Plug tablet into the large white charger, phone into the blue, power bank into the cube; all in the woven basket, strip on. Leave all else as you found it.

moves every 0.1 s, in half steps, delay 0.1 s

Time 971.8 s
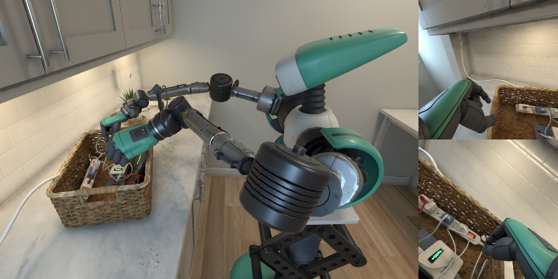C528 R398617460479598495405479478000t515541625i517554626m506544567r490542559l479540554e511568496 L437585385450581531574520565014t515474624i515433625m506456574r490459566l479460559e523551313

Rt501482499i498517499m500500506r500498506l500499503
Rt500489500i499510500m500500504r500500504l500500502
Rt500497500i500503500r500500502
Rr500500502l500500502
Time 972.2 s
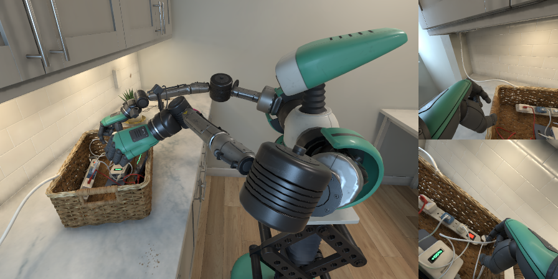C528 R398617460479598495405479478017t515525624i515569625m507543573r490540565l478540558e511568496 L437585385450581531574520565014t515474624i515433625m506456574r490459566l479460559e523551313

Ri500499500
hold
hold
hold
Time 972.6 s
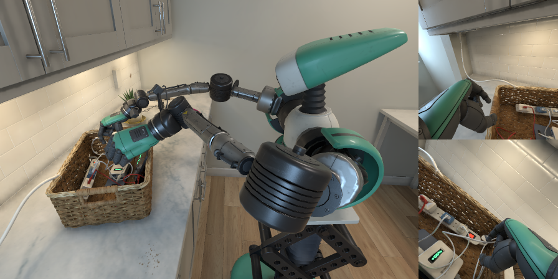C528 R398617460479598495405479478015t515525624i515569625m507543574r490540566l478539559e511568496 L437585385450581531574520565014t515474624i515433625m506456574r490459566l479460559e523551313

hold
R500498500
hold
hold
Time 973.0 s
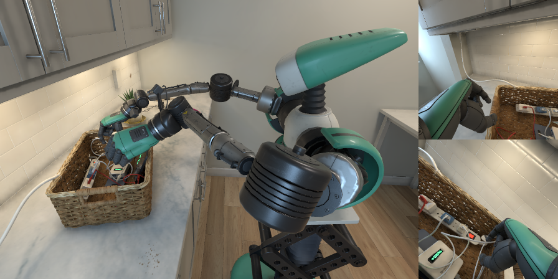C528 R398617460479598495405479478015t515525624i515569625m507543574r490540566l478539559e511568496 L437585385450581531574520565014t515474624i515433625m506456574r490459566l479460559e523551313

hold
hold
R503490501
R503482501
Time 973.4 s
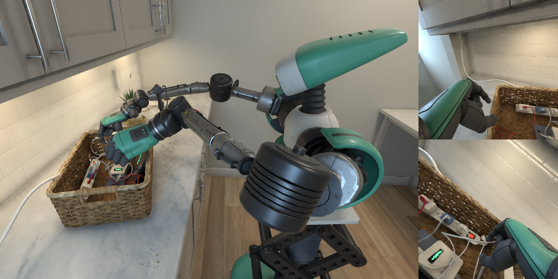C528 R398617460479598495405479478015t515525624i515569625m507543574r490540566l478539559e511568496 L437585385450581531574520565014t515474624i515433625m506456574r490459566l479460559e523551313

R504472500
R505464502e502478499
R507456501
R507448501
